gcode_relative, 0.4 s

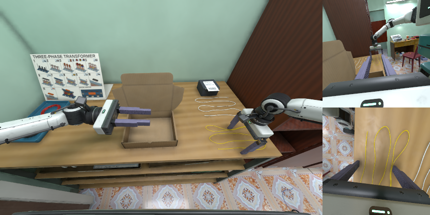R 411 -390 12, 0 0 -100, 100 4 0, 127. L 396 53 213, 0 -100 -5, -100 0 0, 40. Base. Head 0 47. Camera 149 1 531, 68 0 -73, 0 -100 0

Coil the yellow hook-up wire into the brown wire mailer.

T1 G91 G1 X-0.1 Y0.7 Z0.0 A0.0 B0.0 C0.0 S61.2
